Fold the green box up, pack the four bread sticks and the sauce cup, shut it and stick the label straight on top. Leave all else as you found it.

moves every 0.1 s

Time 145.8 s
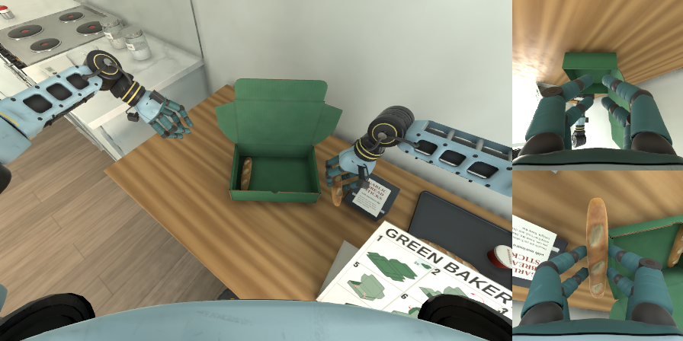C556 R559629328483599501403483517024t519480630i519520630m481520631r481480630e620563269 L448608359561579498504500600011t519514631i519486631m481486631r481513631e397558285 E500556

R418508533502494505500
R418508533502494504500
R419508532502494504500
R422507531502494504500
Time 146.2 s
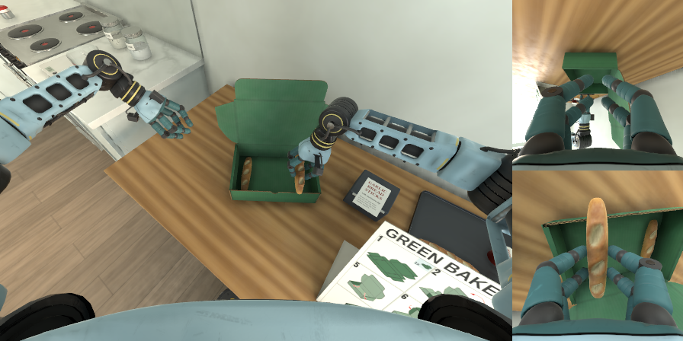C556 R533632339479598501403479510024t519480630i519520630m481520631r481480630e604569286 L448608358561579498504500600011t519514631i519486631m481486631r481513631e397558285 E500556

R427507529502494504500
R437506525502495504500
R449505520502496504500
R467503513
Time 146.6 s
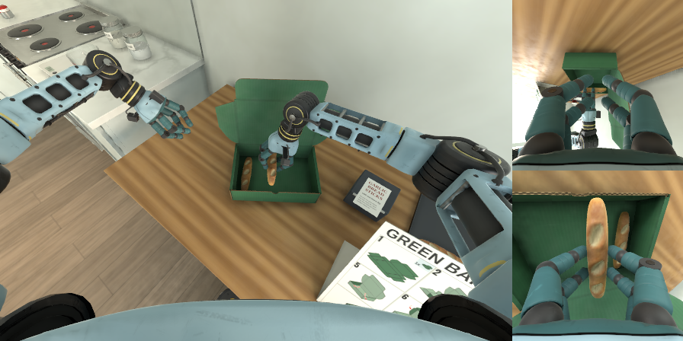C556 R514633347476597500403476505024t519480630i519520630m481520631r481480630e587572296 L449608358562579498504500600011t519514631i519486631m481486631r481513631e397558285 E500556

hold
hold
hold
hold
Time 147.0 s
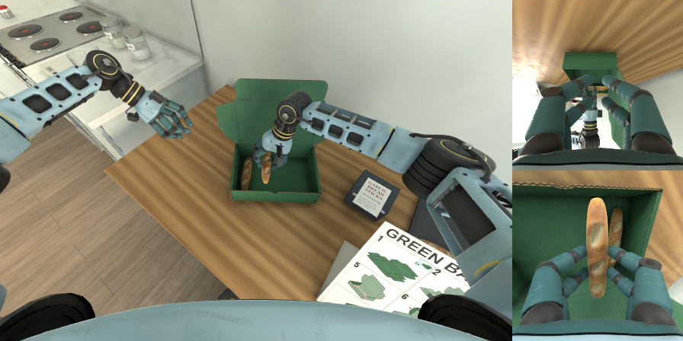C556 R511634348474597501403474504024t519480630i519520630m481520631r481480630e583573297 L448608358562579498504500600011t519514631i519486631m481486631r481513631e397558285 E500556

hold
hold
hold
R502500498
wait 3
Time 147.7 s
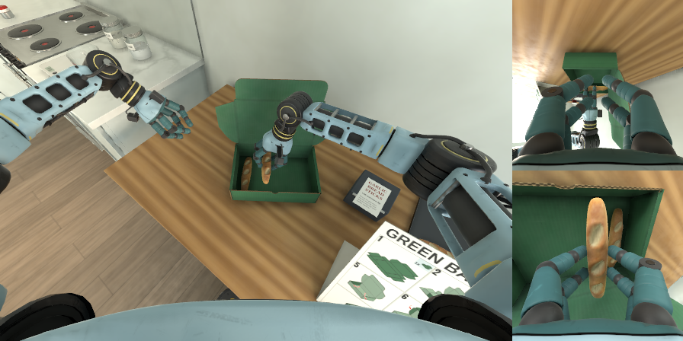C556 R511634348474597501403474504024t519480630i519520630m481520631r481480630e583573297 L448608358562579498504500600011t519514631i519486631m481486631r481513631e397558285 E500556

hold
R499514500
R496529502
R493544503
R491549504
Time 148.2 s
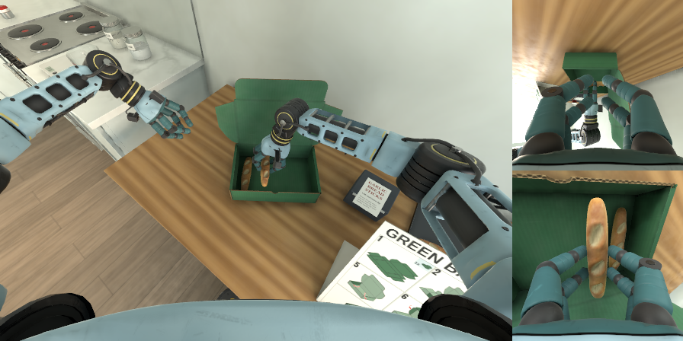C556 R510641349474597501403474504024t519480630i519520630m481520631r481480630e580576297 L448608358562579498504500600011t519514631i519486631m481486631r481513631e397558285 E500556

R490545502
R490536501t500502499i500497499m500496499r500505499
R493523500t500501500i500499500m500499500r500502500
Rt500499500i500501500m500501500r500499500
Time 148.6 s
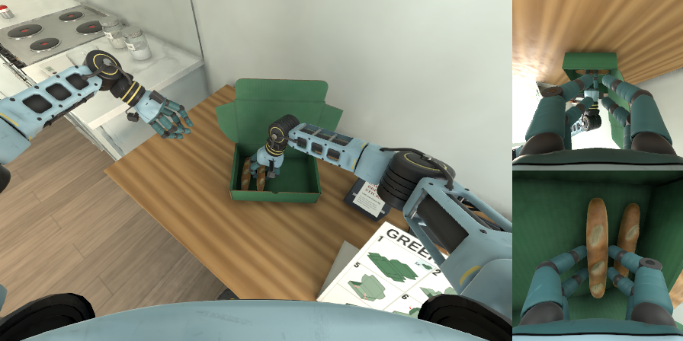C556 R507654349474597501403474504024t519480630i519520630m481520631r481480631e573581296 L448608358562579498504500600011t519514631i519486631m481486631r481513631e397558285 E500556

R499504499t500497500i500503500m500503500r500497500
R501501499500500500500t500495500i500505500m500505500r500495500
hold
Rt500496500
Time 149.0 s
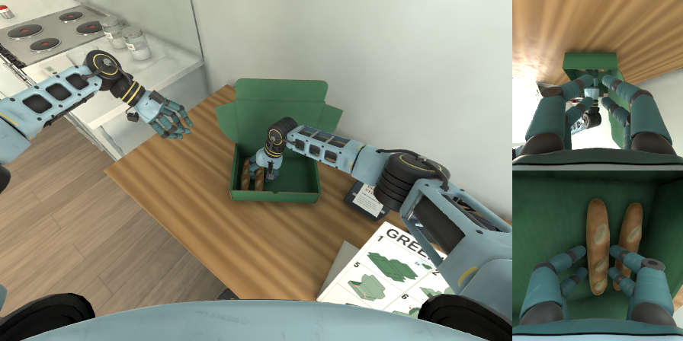C556 R506655350474597501403474504033t519476631i519524630m481524631r481476631e572581296 L448608358562579498504500600011t519514631i519486631m481486631r481513631e397558285 E500556

Rm500502500r500498500
Rr500498500
R501499499r500498500
R501497499r500498500
R503489499
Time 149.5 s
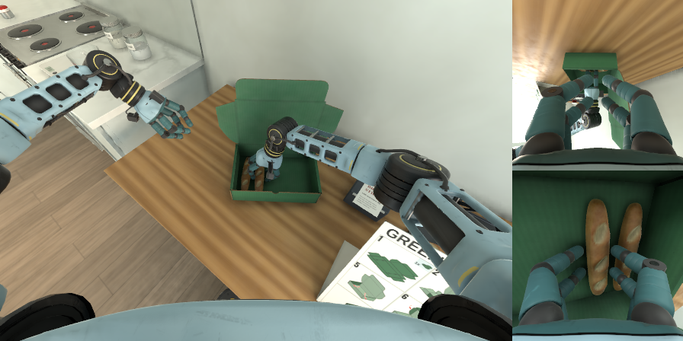C556 R506655350475597501403475504036t519474630i519526630m481526631r481474631e572581296 L448608358562579498504500600011t519514631i519486631m481486631r481513631e397558285 E500556

R506479499i500501500
R510464498m500501500
R516453497500499500500t500497500i500503500m500503500r500497500
R529446492500497499500e536475500
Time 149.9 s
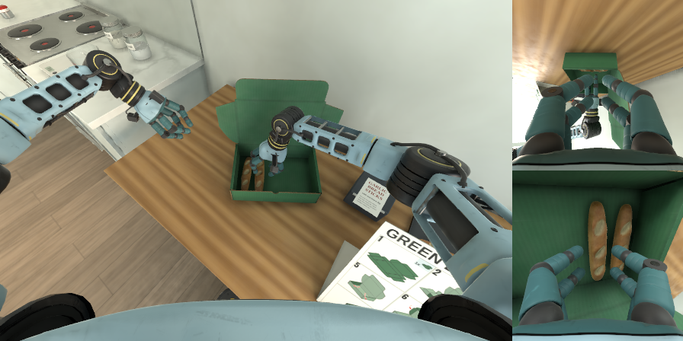C556 R510644349475597501403474504039t519472630i519527630m481528631r481472631e578578297 L448608358562579498504500600011t519514631i519486631m481486631r481513631e397558285 E500556

R543447485500494499500
R559459477501490498500
R570473470501487497500
R576484465501485496500t500500501i500501501
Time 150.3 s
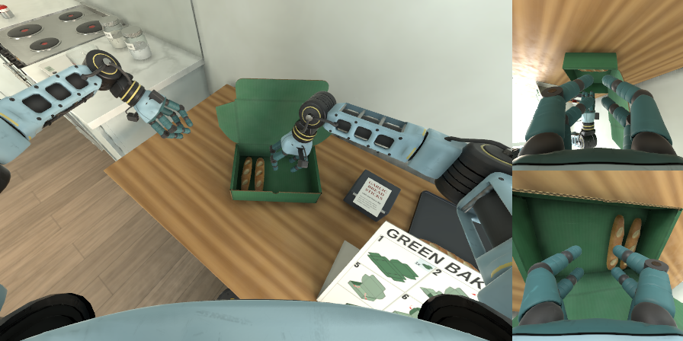C556 R527631343477597501403477493042t519471630i519529630m481529631r481471631e595570292 L448608358562579497504500600011t519514631i519486631m481486631r481513631e397558285 E500556

R579489463501484495500
R579492462501484495500
R580493462501484495500
R580493462501484495500
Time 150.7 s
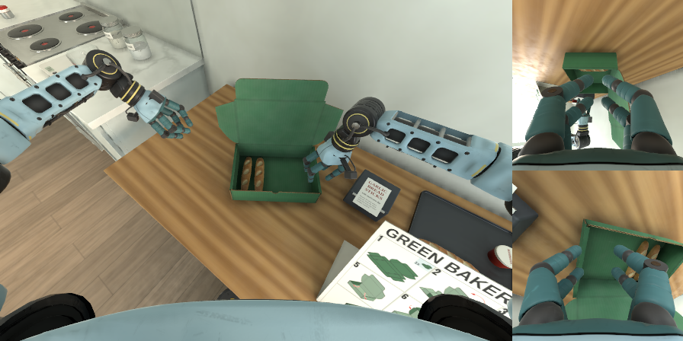C556 R552628332481598499405482476043t519471631i519530631m481529631r481470631e613566279 L448608358562579497504500600011t519514631i519486631m481486631r481513631e397558285 E500556

R580493462500483495500
R579493462501483495500
R579494461501483495500
R578497459501484495500
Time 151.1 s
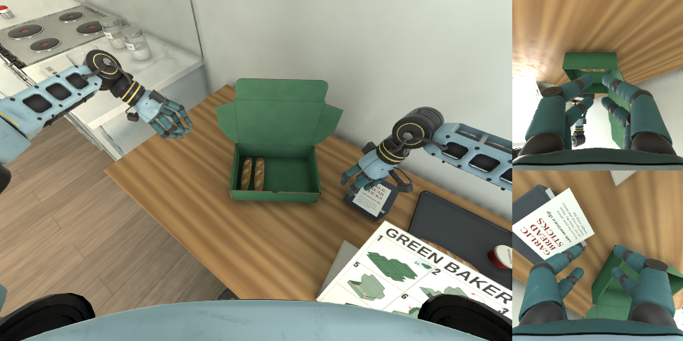C556 R577627321486599499410487459043t519471631i519530631m481529631r481470631e625560261 L448608358562579497504500600011t519514631i519486631m481486631r481513631e397558285 E500556

R578500457501484495500
R576504455501484495500
R574508453501483495500
R573511452501483495500
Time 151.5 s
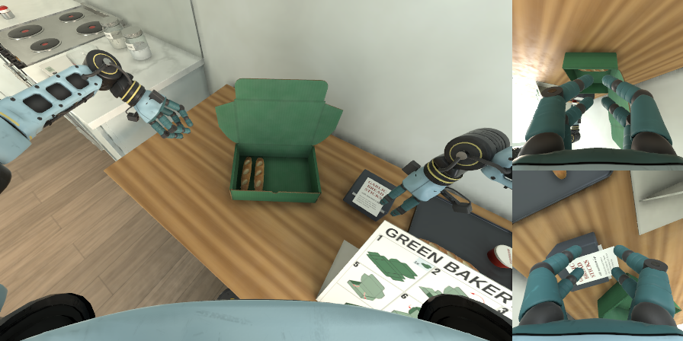C556 R601628307491600498418492444043t519471631i519530631m481529631r481470631e630552241 L448608359562579498504500600011t519514631i519486631m481486631r481513631e397558285 E500556

R571513450501484495500e499478450
R571513450501484495500
R569513450501484495500
R566513452501485495500
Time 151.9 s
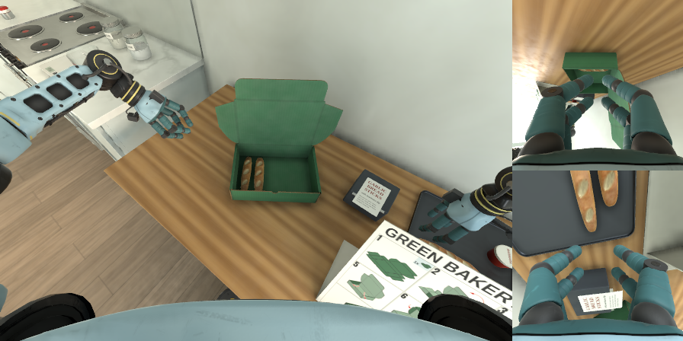C556 R623633293496600499428496430043t519471631i519530631m481529631r481470631e629544226 L448608359561579498504500600011t519514631i519486631m481486631r481513631e397558286 E500556

R561512456501486495500
R552510462501488496500
R541508470501490497500
R527505480e497499490
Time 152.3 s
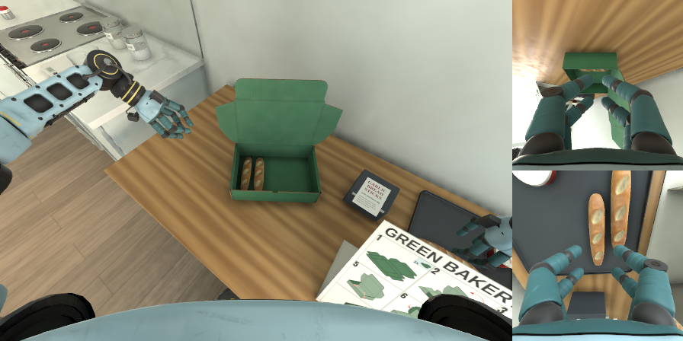C556 R639636282499600500438499422043t519471631i519530631m481529631r481470631e627540219 L448608359561579498504500600011t519514631i519486631m481486631r481513631e397558286 E500556

hold
hold
R501499498500499499500
hold
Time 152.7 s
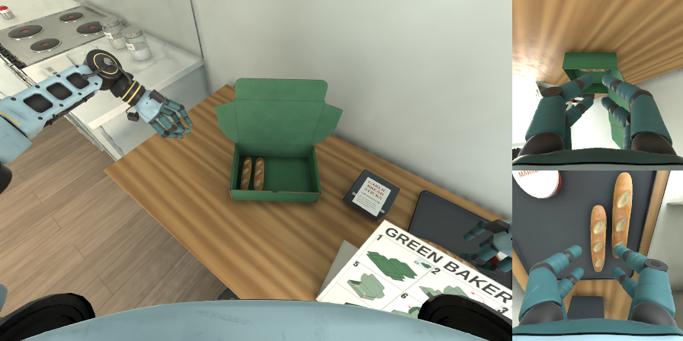C556 R642636280500600500439500420043t519471631i519530631m481529631r481470631e627540217 L448608359561579498504500600011t519514631i519486631m481486631r481513631e397558286 E500556

hold
R494512504499501501500t500501499i500499499
R490525508498501502500t500504499i500494499m500495499r500505500
R487538511497501502500t500502500i500498500m500498501r500502501
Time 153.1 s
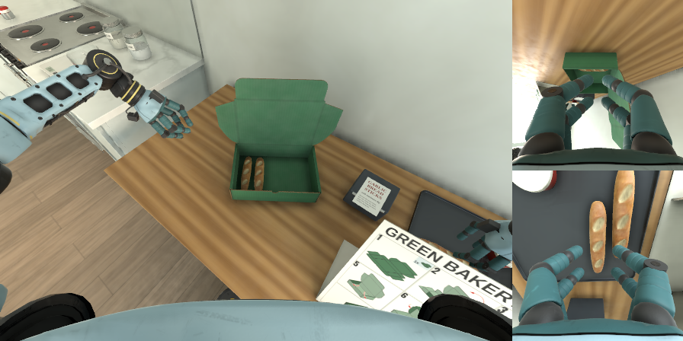C556 R640641282499600498439498421038t519473631i519527631m481527631r481472631e628542220 L448608359561579498504500600011t519514631i519486631m481486631r481513631e397558286 E500556

R487543511497501502500t500503500i500495500m500495500r500504500
R489541507t500499500i500501500m500501500r500500501
R492534504t500499500i500501500m500501500
R496523501r500499500
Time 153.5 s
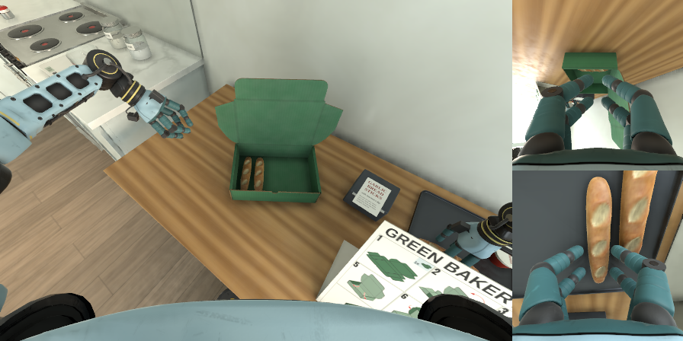C556 R637653284497600496439495421037t519473631i519527631m481527631r481473631e630547228 L448608359561579498504500600011t519514631i519486631m481486631r481513631e397558285 E500556

R498514499t500504500i500495500m500495500r500506500
R499506499500500500500i500495500m500495500
R499502499t500505500m500495500
Rt500504500i500495500m500495500r500506500
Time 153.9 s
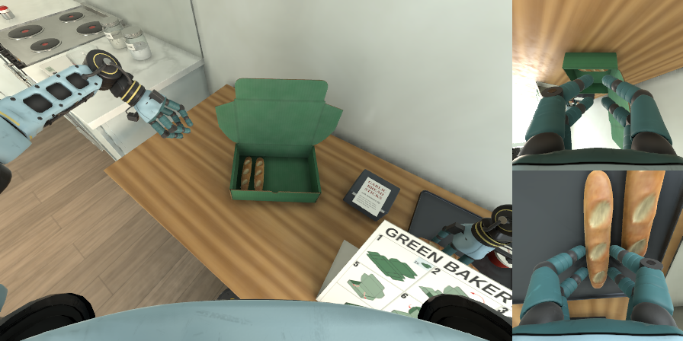C556 R637656284497600496439495421029t519477631i519523631m481522631r481478631e630548231 L448608359561579498504500600011t519514631i519486631m481486631r481513631e397558286 E500556

Rt500504500m500495500r500505500
Rt500499500i500501500m500495500r500505500
Rt500502499i500496499m500497499r500504499
Rt500505498i500491497m500492497r500509497
hold
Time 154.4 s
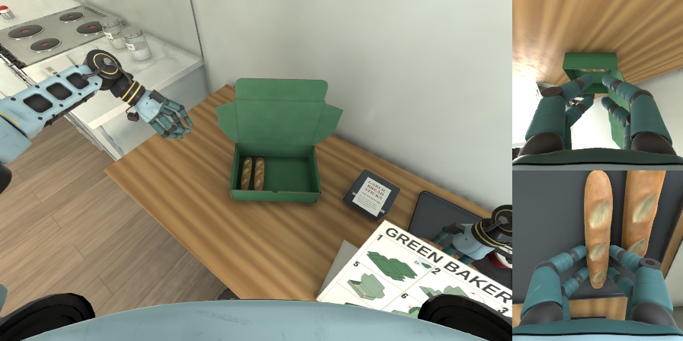C556 R637656284497600496439495421026t519479630i519521631m481520631r481480631e630548231 L448608359561579498504500600011t519514631i519486631m481486631r481513631e397558286 E500556

R499497499t500505499
R499491499i500493498
R499481499
R499470499
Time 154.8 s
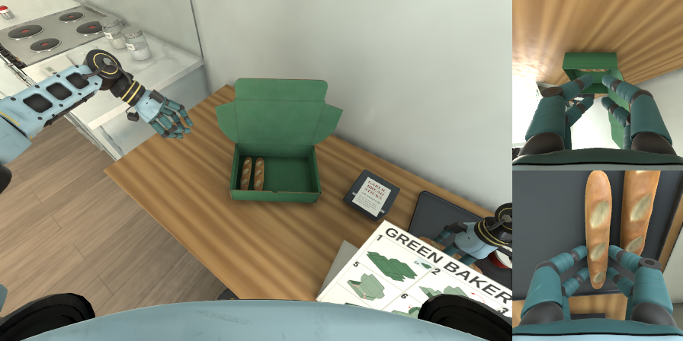C556 R637653284497600496439495421024t519480630i519520630m481519630r481481631e630547230 L448608359561579498504500600011t519514631i519486631m481486631r481513631e397558285 E500556

R497457500
R492447504500501500500
R478444513500505501500e496491482
R463448523499509502500e499499495
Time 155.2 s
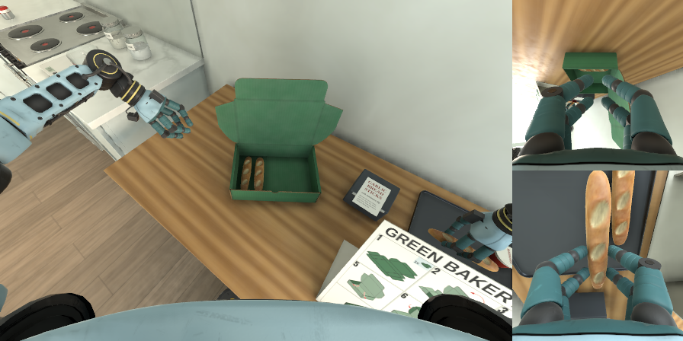C556 R633637286497600496437495423024t519480630i519520630m481519630r481481631e628543223 L448608359561579498504500600011t519514631i519486631m481486631r481513631e397558286 E500556

R449460533499513503500e503509511
R439473540498515503500
R433483544498516504500
R431489544499517504500
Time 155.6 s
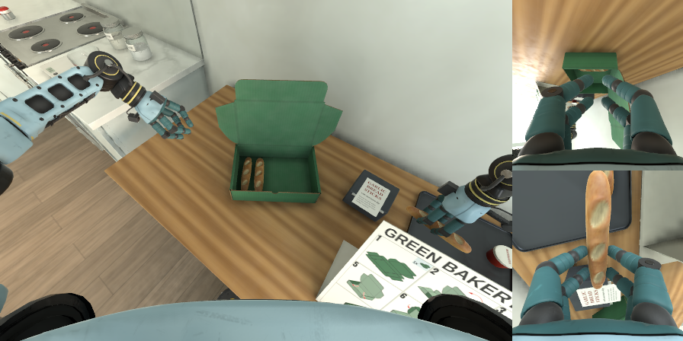C556 R614629299493600495425491434023t519480630i519519630m481518630r481481631e630547229 L448609359561579498504500600011t519514631i519486631m481486631r481513631e397558286 E500556

R430491544499517504500
R429493544499517504500
R429494543499517504500
R428497543499517504500
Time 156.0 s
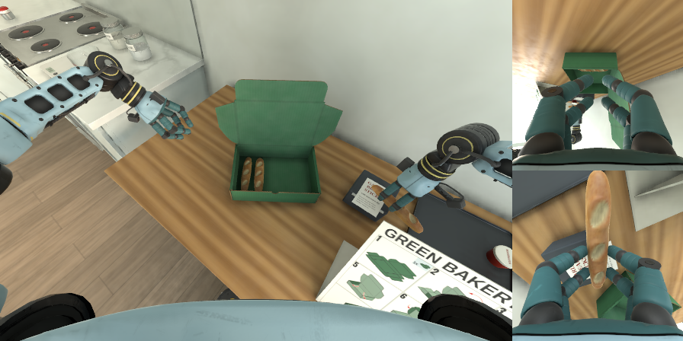C556 R592628313489599495415488449023t519480630i519519630m481518630r481481631e630553245 L448609359561579498504500600011t519514631i519486631m481486631r481513631e397558285 E500556

R428500542499517504500
R428503542499517504500
R427505541499517504500
R427506540500517504500
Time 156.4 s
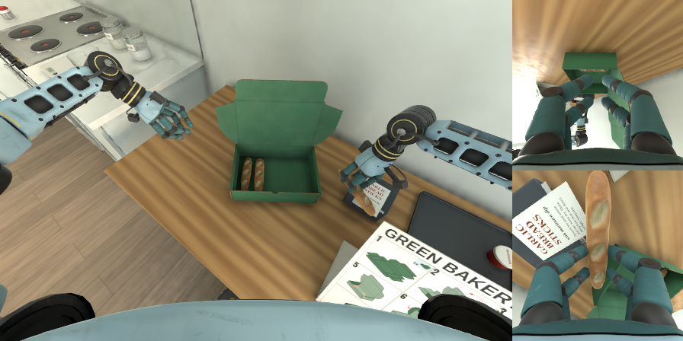C556 R570629326484599495407484466023t519480630i519519630m481518630r481481631e623560264 L448609359561579498504500600011t519514631i519486631m481486631r481513631e397558285 E500556

R427507540500517504500
R427508540500517504500
R427508539499517503500
R428508539499517503500
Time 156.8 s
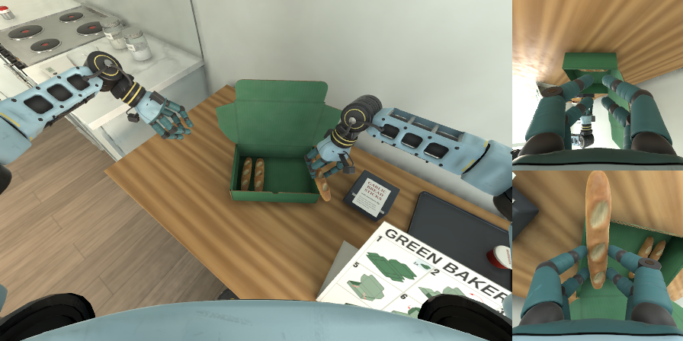C556 R547631339480598497403480484023t519480630i519519630m481518630r481481631e610567281 L448609358561579498504500600011t519514631i519486631m481486631r481513631e397558285 E500556

R431508537500517503500
R436508535500515503500
R446506530500513503500
R456505524500511503500
